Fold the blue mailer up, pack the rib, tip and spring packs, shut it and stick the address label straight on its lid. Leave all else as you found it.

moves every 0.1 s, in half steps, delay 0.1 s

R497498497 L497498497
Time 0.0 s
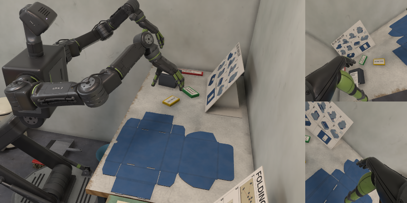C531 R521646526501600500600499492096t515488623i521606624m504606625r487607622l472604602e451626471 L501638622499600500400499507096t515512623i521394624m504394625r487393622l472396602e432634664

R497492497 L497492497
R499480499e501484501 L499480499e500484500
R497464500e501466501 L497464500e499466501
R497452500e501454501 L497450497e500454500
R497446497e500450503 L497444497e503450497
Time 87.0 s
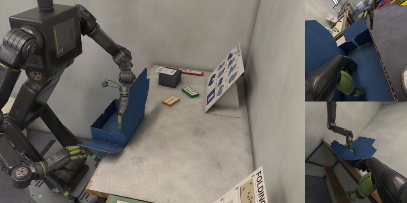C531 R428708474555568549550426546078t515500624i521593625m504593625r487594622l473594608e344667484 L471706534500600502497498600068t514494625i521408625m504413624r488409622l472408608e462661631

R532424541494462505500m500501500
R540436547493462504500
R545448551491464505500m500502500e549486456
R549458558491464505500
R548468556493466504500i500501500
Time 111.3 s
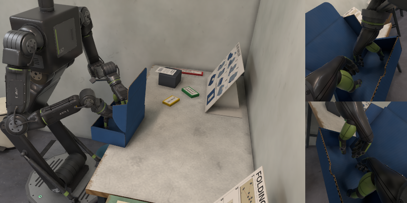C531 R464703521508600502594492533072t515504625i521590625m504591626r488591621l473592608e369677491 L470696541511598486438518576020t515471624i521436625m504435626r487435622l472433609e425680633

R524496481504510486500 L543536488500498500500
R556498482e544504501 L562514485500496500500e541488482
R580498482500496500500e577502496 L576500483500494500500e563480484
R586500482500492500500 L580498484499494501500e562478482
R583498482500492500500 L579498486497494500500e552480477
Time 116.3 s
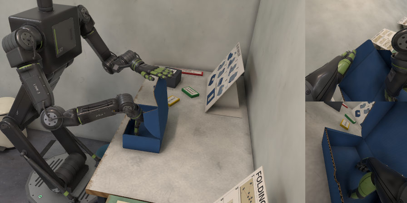C531 R498706517498600498585503552073t514503624i521591625m503592625r488591621l473592608e407669489 L509658534548576456448565555031t555396574i527355595m504346601r483354596l459375582e447672630

L509566492492500500500i499501501r499501502l502503503
L509560492488500495500r500500501l501502502
Ri500502500 L509558492488500492500r500500499
L509564492489500494500i500500499r501501501
L509558495493500498500r501504504l500505506
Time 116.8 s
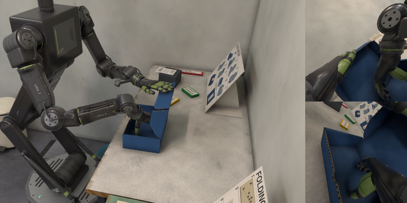C531 R498706517498600498585502553073t515503624i521590625m504591625r488591621l473592608e407669489 L511675532551570451451571550030t555396574i526357597m504346602r482353595l461373580e437677630

Rm501507501 L506546497r501505506
Lr500503502l499506506
Ri500499500m500507501 Lr500505505l499505506
Lr500501500l500505506
Rt499501500m500506502 Lr499500498l500505506
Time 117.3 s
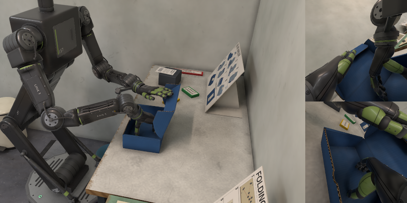C531 R498706517498600498585502553073t515503624i521591625m505591625r488591621l473592608e407669489 L512681531553567448453574548030t555396574i526357596m504347602r483356599l460378585e432679628

Lr499499497l500503503
Lr499499496
Lr499498495
R496520501 Lr499499495l500502502
Lr499499498l499502502
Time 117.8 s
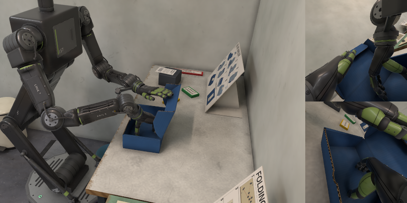C531 R498706517498600498585502553072t515503624i521590625m504591625r488591621l473592608e407669489 L512681531553567448453574548030t555396574i526357596m504347602r483356598l460379587e432679628

Lr500501503l499502502
Rt501500500 L500482503501500504500r500500502l499501502
L498454504503500506500r501502503
Rm499506501 L494432505504500507500r500499500l499501501e540482515
L487424506505500509500r500499500
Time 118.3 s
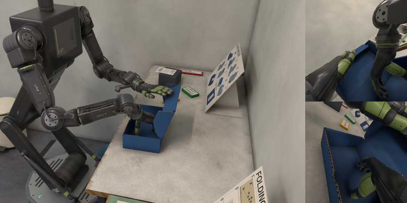C531 R498706517498600498585502553072t515503624i521590625m504591625r488591621l473592608e407669489 L512677531552569449452573549030t555396574i526357596m504347602r482356597l460378586e434678629

L474420510508500509500
L458414513509502510500l500498497
Ri500501500 L451410514508502509500r500500499l500496495
Rt500501500m499507502 L454410512r500499499
L468436507503500503500r500501500
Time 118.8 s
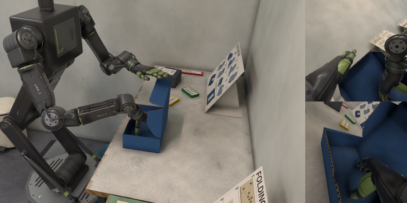C531 R498706518498600498585502553072t515503624i521590625m504590625r488591621l473592608e407668489 L503656534546576454447565553030t555396574i526357596m504347602r482355598l460381590e444673631

L487472504r500501501
L499496501r500501501
hold
Rm500507502
hold
hold
Rm500508502 L501498501
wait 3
